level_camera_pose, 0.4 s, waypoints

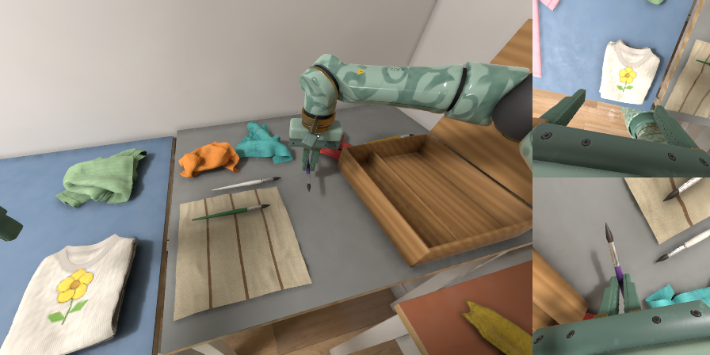R 109 367 401, 0 100 0, -99 0 10, 9. L -364 220 115, 0 100 0, 97 0 25, 110. Base. Head -14 46. Camera 426, 0 72 70, 100 0 0
R527592350500600500401500510009 L409555279500600500597500525110 B500500500 E500500

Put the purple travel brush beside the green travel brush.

R509589336500600500416500554006 E501500
